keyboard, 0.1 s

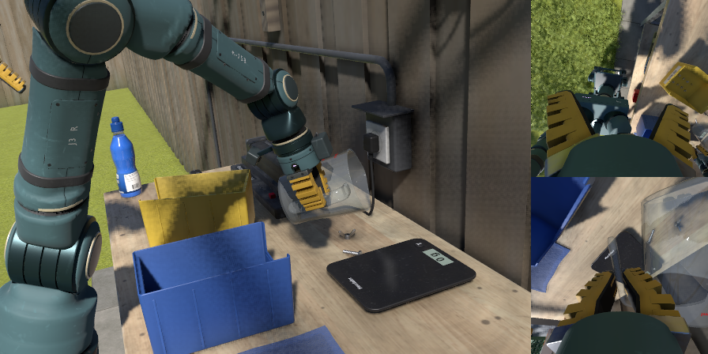R 52 335 801, 30 95 -1, 30 -8 95, 7. L -578 127 1006, 0 100 0, 94 0 34, 87. Camera 506, -4 34 94, 99 11 0

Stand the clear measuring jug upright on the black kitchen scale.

R> r2 s3 k1 e3 l3 x6
